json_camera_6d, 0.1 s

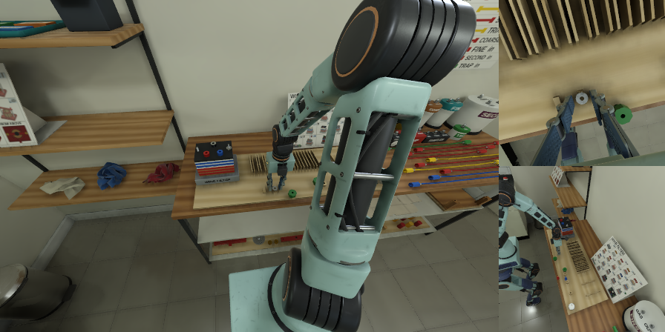R 115 88 738, 0 69 73, 99 -9 8, 35. Base. Camera 638, 0 -69 -73
{"arm": {"position": [0.115, 0.088, 0.738], "rotation": [-0.116, -0.722, 0.682, 0.993, -0.088, 0.076], "gripper": 0.035}, "base": [0.000, 0.000, 0.000]}

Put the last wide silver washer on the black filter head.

{"arm": {"position": [0.115, 0.089, 0.739], "rotation": [-0.116, -0.724, 0.680, 0.993, -0.088, 0.076], "gripper": 0.035}, "base": [0.000, 0.000, 0.000]}
